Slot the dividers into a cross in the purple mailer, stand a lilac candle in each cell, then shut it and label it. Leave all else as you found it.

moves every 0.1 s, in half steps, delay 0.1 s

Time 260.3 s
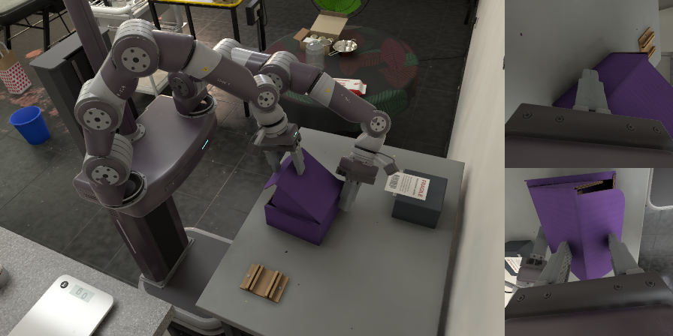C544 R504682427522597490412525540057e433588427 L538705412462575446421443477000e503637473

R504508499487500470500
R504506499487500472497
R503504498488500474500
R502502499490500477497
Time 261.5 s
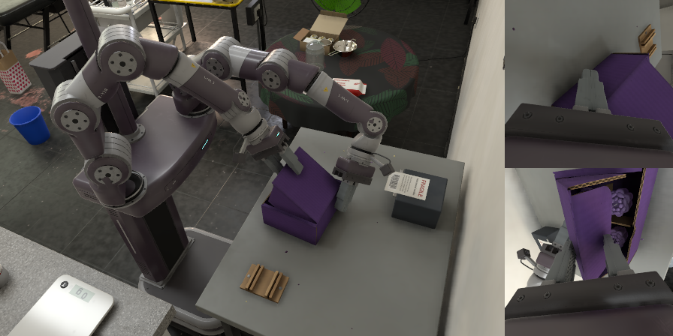C544 R506684427554581476427559533043e425591429 L536706413462575446421443477000e502635473

hold
hold
R499502498498502497500
R497506500497504492500
R496512501493508488500
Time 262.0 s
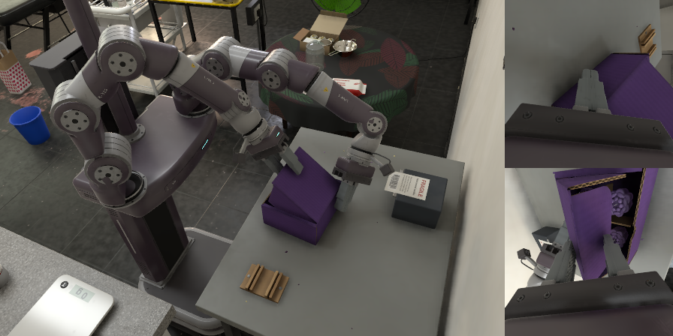C544 R506684427555580475427560533043e424591429 L536706413462575446421443477000e502635473

R494516499491512484500e502524513
R493520500492512486500e512518516
R491522504497510492500
R489520506504508505500
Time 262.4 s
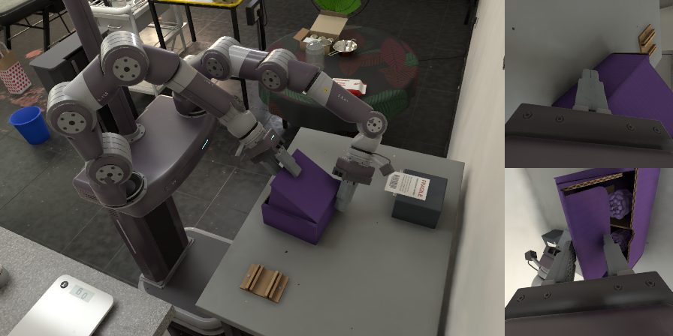C544 R505688427560573467436569535044e424595431 L536706413462575446421443477000e502636473

R488518504509504516500
R488516504514502525500 L500498503
R486512505517500530500 L505494504
R485512506518500531500 L516488508498498501500
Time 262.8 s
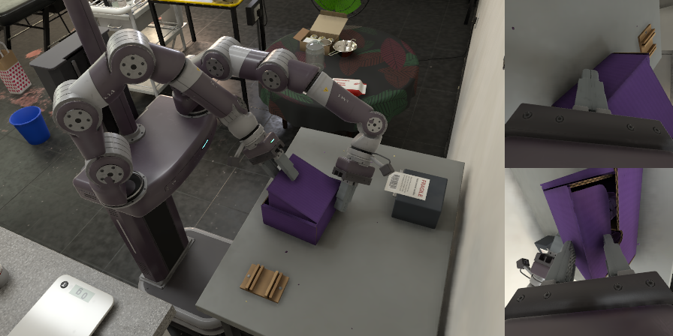C544 R503691428552579469432561541044e428594432 L536706413462575446421443477000e502636473

R485512506519500528522 L524482515495494504530
R484518509518500527500 L528476524489486506500
R483522510516500525500 L529470536484478509500
R484522509513498520500 L528468547478468514500
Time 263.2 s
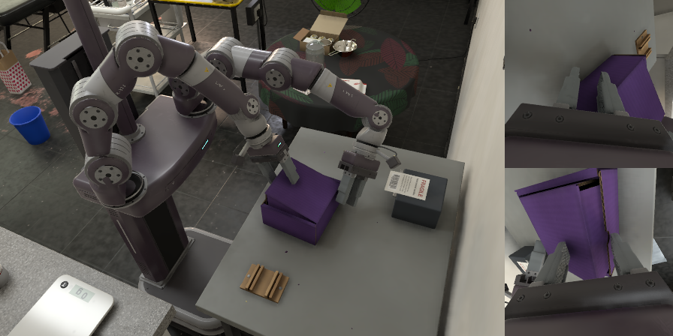C544 R500694430534592480421540547066e434590431 L541703416463572441424440475030e504636477

R486524508509498516500 L524466555472462519500
R489524506506500508500 L522466556469458518500
R492522503 L523466558468456517500
R493518500501502502500 L525468556466456518500
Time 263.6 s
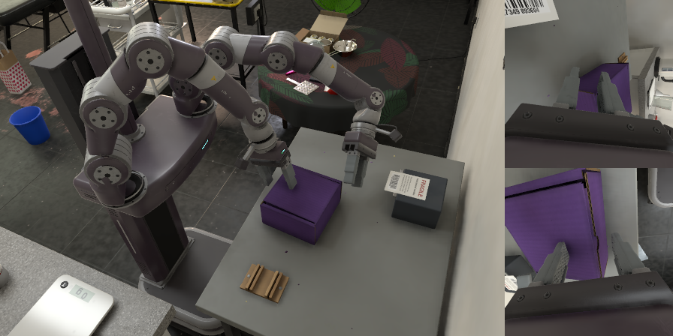C544 R498699431523596486417527549066e438592430 L547696427474554420439426470030e504630489

R496514501501500502500 L524468555467454520500
R497514500 L526470551468454521500
L528472544468452524500
R497514500 L533478530468452527500
